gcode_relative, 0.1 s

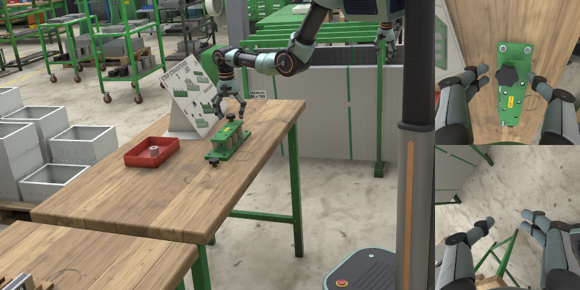R 373 -641 152, 21 -27 -94, -94 21 -27, 45, tips 0 -31 145, 12 31 146, -12 30 147. L 553 244 97, 0 0 -100, -92 -39 0, 65, tips 0 42 146, 12 -40 147, -12 -40 147. Base. Camera -785 1577 722, 68 -63 -37, -71 -70 -11

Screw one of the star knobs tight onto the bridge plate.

T1 G91 G1 X0.3 Y-0.3 Z-0.2 A0.0 B0.0 C0.0 S44.8
T2 G91 G1 X0.0 Y0.0 Z0.0 A0.0 B0.0 C0.0 S64.6
